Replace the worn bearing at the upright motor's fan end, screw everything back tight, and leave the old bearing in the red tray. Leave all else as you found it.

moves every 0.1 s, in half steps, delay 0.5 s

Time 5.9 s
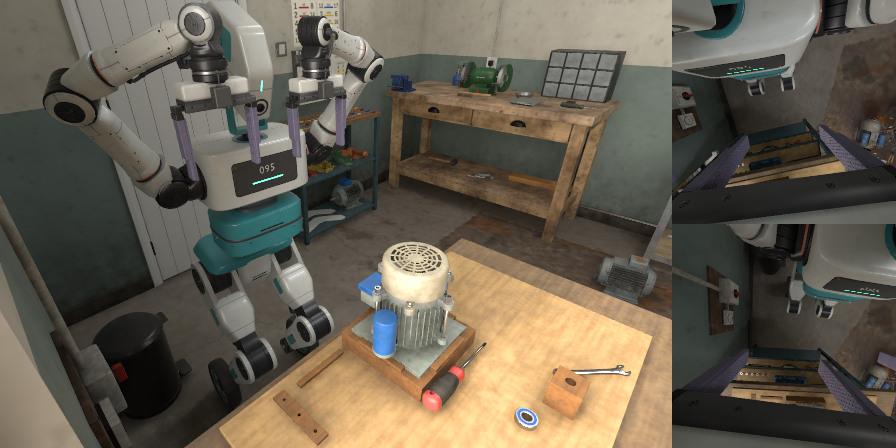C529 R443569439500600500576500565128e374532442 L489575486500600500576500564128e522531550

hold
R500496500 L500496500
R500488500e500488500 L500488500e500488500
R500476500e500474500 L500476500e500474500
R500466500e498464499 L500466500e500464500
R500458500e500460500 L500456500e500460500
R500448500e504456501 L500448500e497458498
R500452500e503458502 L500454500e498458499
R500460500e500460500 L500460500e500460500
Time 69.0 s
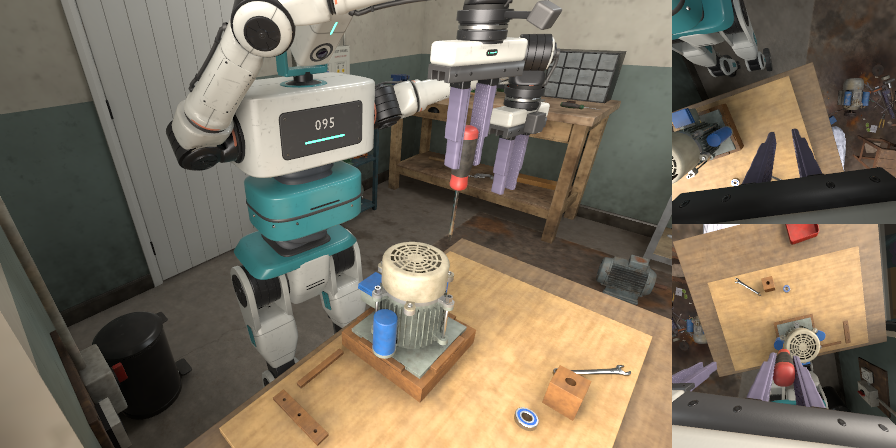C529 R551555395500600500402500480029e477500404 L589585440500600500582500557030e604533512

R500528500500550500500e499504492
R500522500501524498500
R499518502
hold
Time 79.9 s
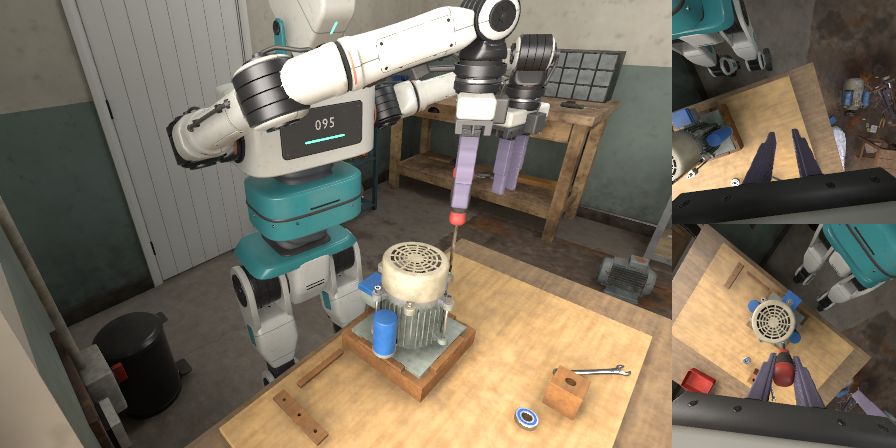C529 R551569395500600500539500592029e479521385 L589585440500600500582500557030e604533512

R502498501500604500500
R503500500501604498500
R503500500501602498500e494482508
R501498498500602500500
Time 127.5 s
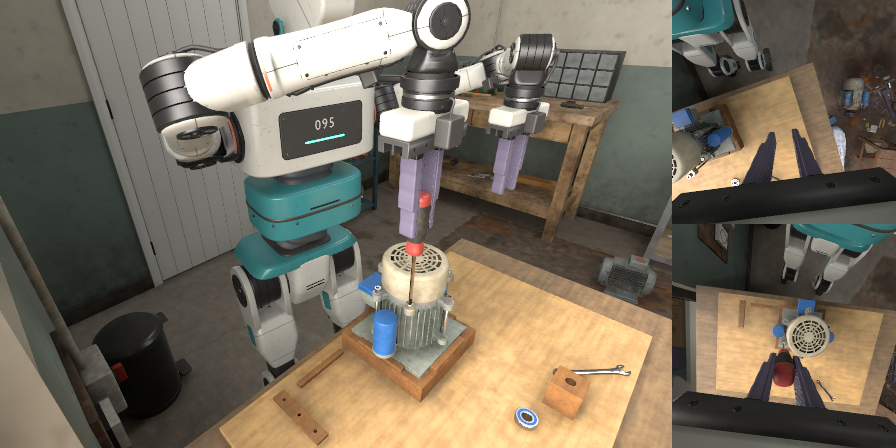C529 R529570374500600500557500582029e456522370 L589585440500600500582500557030e604533512

hold
R501502498
R501496498
R500492500500508500500
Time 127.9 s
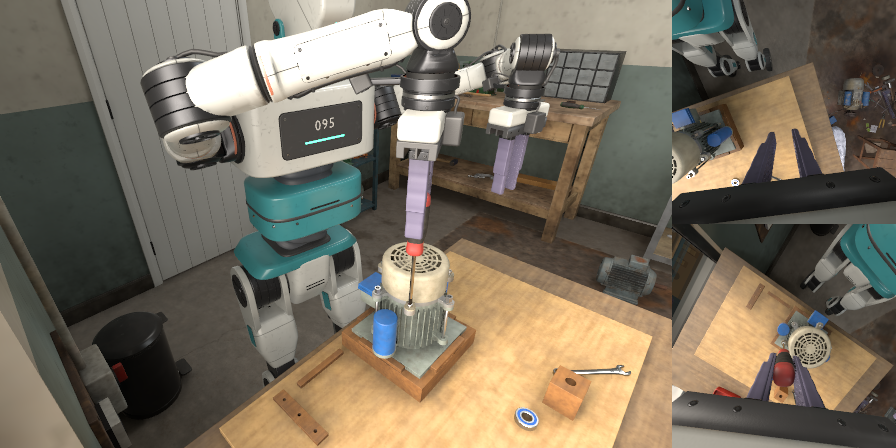C529 R529570374500600500533500594029e457522370 L589585440500600500582500557030e604533512

R502490501498546499500
R500494503500584500500
R500498503500600500500
R502500501500602500500
R502500501500604500500e497482508
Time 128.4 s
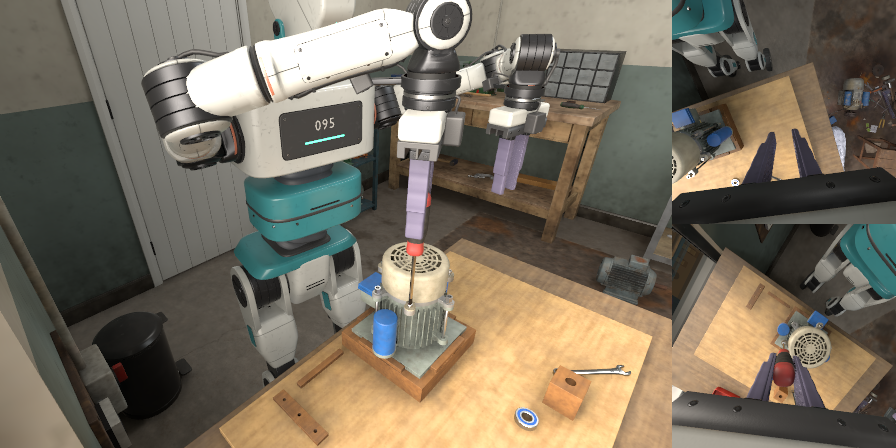C529 R529569374500600500535500594029e457522370 L589585440500600500582500557030e604533512

R502500501501604498500
R500498500501602498500
R500500500500602500500e498480510
R503500500500604500500
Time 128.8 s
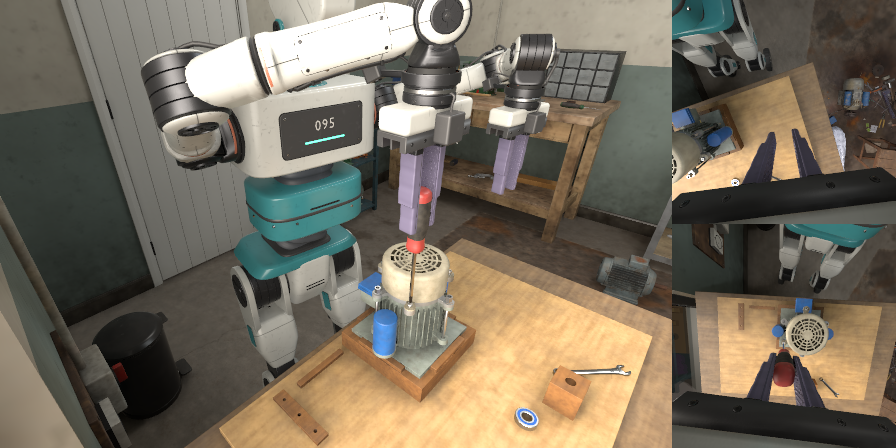C529 R530568374500600500588500548029e457519372 L589585440500600500582500557030e604533512

R503498500500604500500
R501498498500604500500
R501500498500604500500e496480512
R501500498500602500500
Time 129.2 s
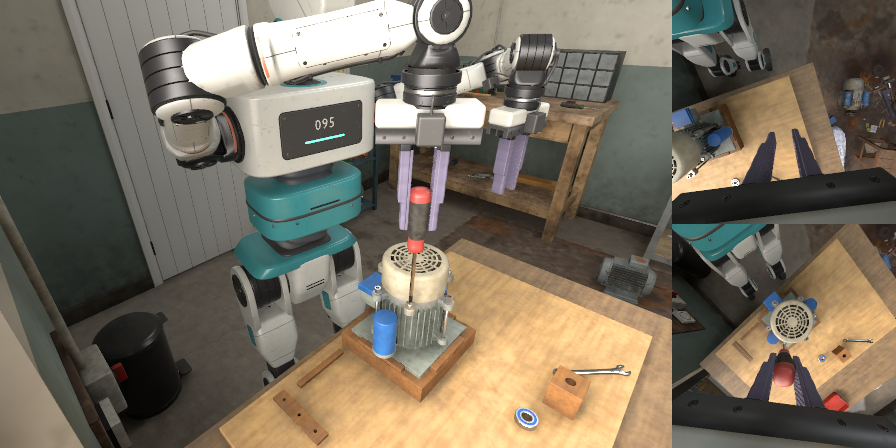C529 R530569374500600500596500471029e456515373 L589585440500600500582500557030e604533512

R500498500498602499500
R500500500498604499500
R501500498500604500500e499478519
R500498497500602500500
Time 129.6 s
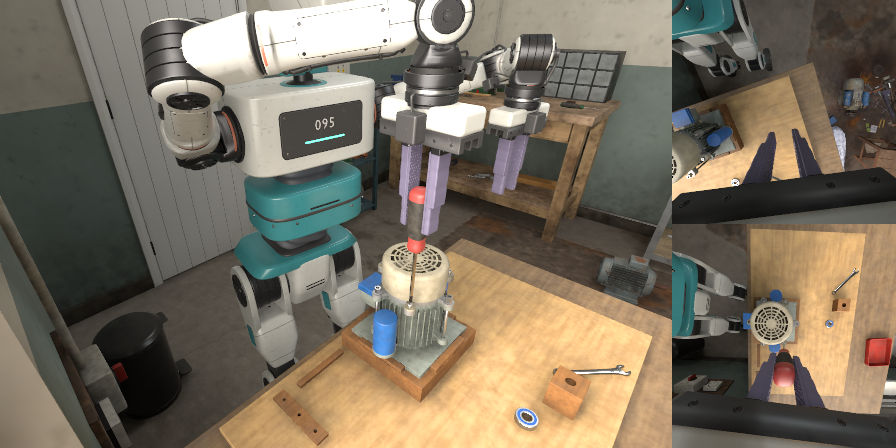C529 R530569374500600500546500411029e456511376 L589585440500600500582500557030e604533512

R500498497500602500500
R498500499500604500500
R498500499500604500500
R497500500500602500500e501476523
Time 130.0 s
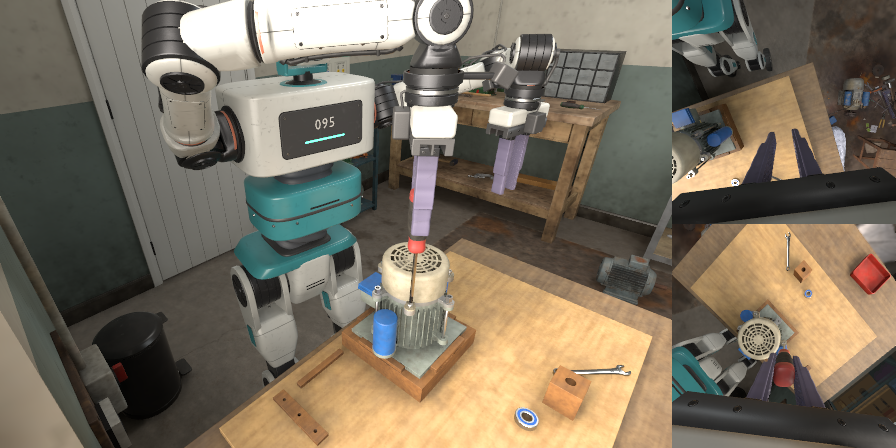C529 R530569374500600500469500405029e455507379 L589585440500600500582500557030e604533512

R500500500500602500500
R500498500500604500500
R498500499500596500500
R497506500500560500500e499498502
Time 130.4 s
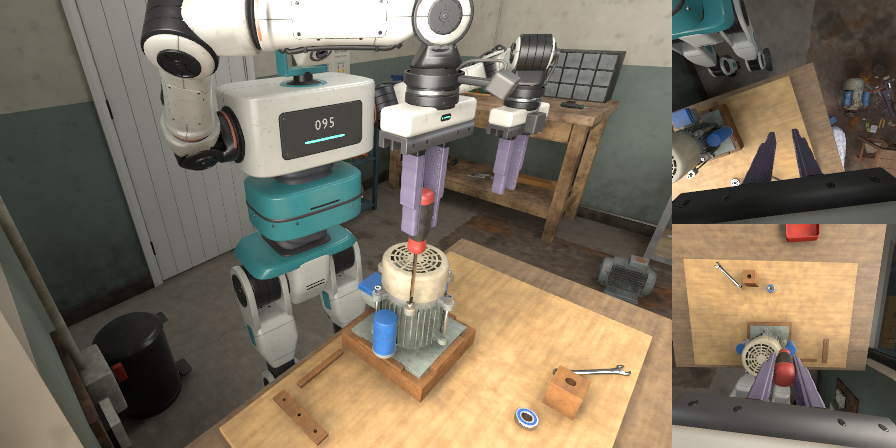C529 R530568373500600500411500455029e455503382 L589585440500600500582500557030e604533512

R499510502
R500508500
R500502500500492500500
R502502501500456500500
